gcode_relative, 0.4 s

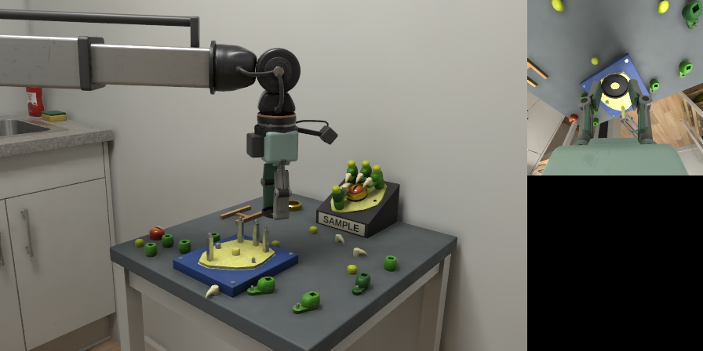R 592 -582 100, 0 0 -100, -50 -87 0, 44. Base. Camera 1 -1083 366, 72 64 -27, 67 -74 1

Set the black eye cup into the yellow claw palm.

G91 G1 X-46.2 Y19.6 Z-38.3 A0.0 B0.0 C0.0 S34.4
